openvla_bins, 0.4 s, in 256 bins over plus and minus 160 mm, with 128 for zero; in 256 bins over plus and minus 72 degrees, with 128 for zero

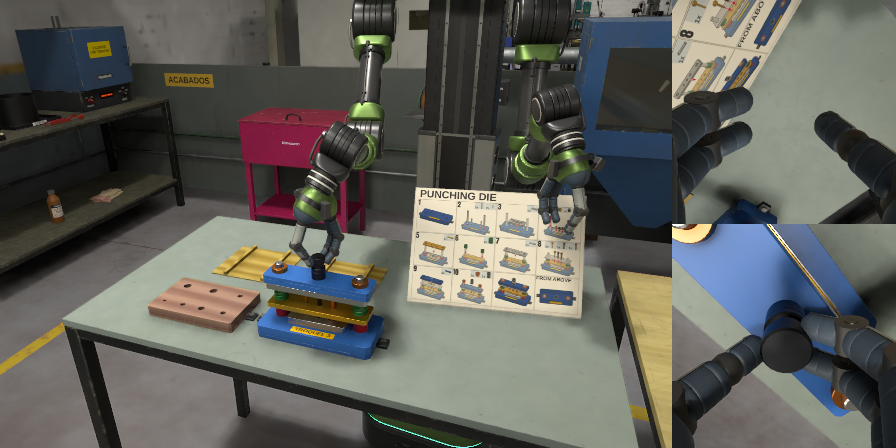R -38 69 1025, 3 92 40, 83 -24 50, 19, tips 0 -19 145, 12 18 146, -12 17 146. L 462 -6 1029, 2 92 40, 25 38 -89, 37, tips 0 27 146, 12 -27 147, -12 -27 147. Base. Camera 1540, -2 -92 -40

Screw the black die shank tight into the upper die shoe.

129 127 128 128 128 128 8 128 117 135 128 136 132 128 137 133 128 128 128 128 128 128 74 128 128 128 128 128 128 128 128 128 128 128 128
